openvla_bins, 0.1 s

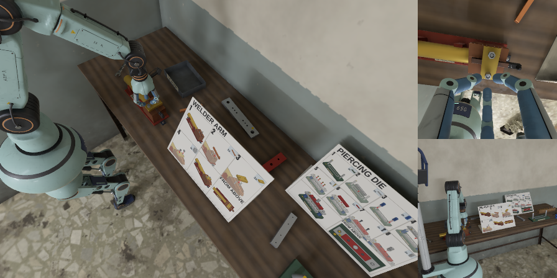R -275 -172 987, -6 47 88, 32 84 -43, 24, tips 0 -20 147, 17 10 147, -18 10 147. Base. Camera 930, 6 -48 -88

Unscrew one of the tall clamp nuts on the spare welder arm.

128 131 133 128 128 127 44 128 128 128 128 128 128 128 128 128 128 128 128
